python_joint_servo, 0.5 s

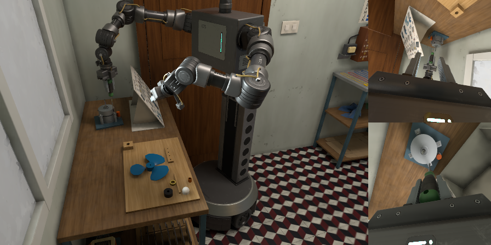R joints 105 31 -127 82 -63 17 27, 596 -324 231, 0 0 -100, -91 -40 0, 33. L joints 71 42 -63 102 -63 17 61, 531 114 326, 0 -78 -62, 100 0 0, 40. Torso joints 849. Base. Camera 1038 1063 842, -48 -71 -52, -82 57 -2
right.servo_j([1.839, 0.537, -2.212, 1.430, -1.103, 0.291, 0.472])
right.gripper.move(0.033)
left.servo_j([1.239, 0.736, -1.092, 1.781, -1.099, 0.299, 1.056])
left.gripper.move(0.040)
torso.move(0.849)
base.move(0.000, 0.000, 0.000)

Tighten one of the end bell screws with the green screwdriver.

right.servo_j([1.830, 0.538, -2.197, 1.422, -1.115, 0.289, -0.758])
right.gripper.move(0.020)
left.servo_j([1.237, 0.736, -1.092, 1.781, -1.098, 0.298, 1.055])
torso.move(0.850)
base.move(0.000, 0.000, 0.001)
